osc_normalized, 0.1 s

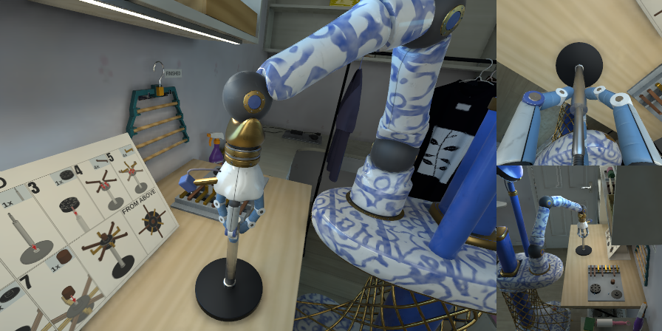R 382 338 1017, 0 -1 -100, 15 -99 1, 15, tips 0 -18 145, 13 10 146, -9 8 143. Base. Camera 278 676 1316, 24 -88 -41, -95 -30 9

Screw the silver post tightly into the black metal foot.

[0.000, 0.000, 0.000, 0.000, 0.000, 0.000, 1.00, 0.000, 0.000, 0.000, 0.000, 0.000, 0.000, -0.007, -0.001, -0.002, 0.000, 0.000, 0.000]
